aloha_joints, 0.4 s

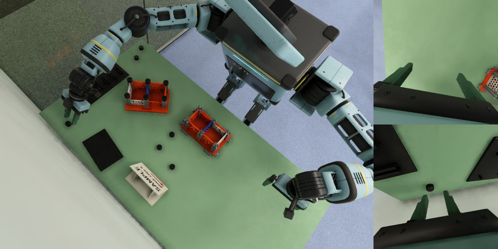R joints 123 40 -119 51 -77 37 11, 760 -440 53, 59 0 -80, 0 100 0, 38. L joints 128 73 -89 113 97 -99 41, 439 385 152, 0 0 -100, 0 -100 0, 110. Torso joints 396. Base. Camera 799 163 1028, -34 -21 -91, -67 74 8
[2.230, 1.273, -1.553, 1.977, 1.694, -1.720, 0.715, 1.00, 2.147, 0.698, -2.078, 0.886, -1.342, 0.650, 0.189, 0.35, 0.396, 0.000, 0.000, 0.000]

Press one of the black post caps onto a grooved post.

[2.230, 1.273, -1.554, 1.977, 1.694, -1.720, 0.715, 1.00, 2.119, 0.702, -2.058, 0.859, -1.340, 0.588, 0.163, 0.35, 0.396, 0.000, 0.000, 0.000]
